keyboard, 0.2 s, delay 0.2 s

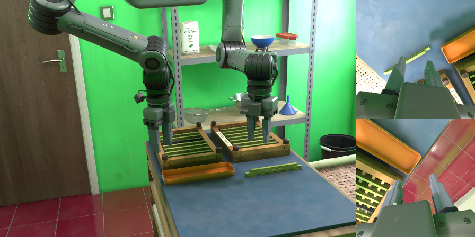R -74 454 1086, 0 100 0, -56 0 -83, 50. L 211 437 1064, 0 100 0, -85 0 53, 35. Base. Camera 594, -2 33 95, 100 5 0

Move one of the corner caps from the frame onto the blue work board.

R> d13 f10 w44 q8 L> a21 f7 w26 e8
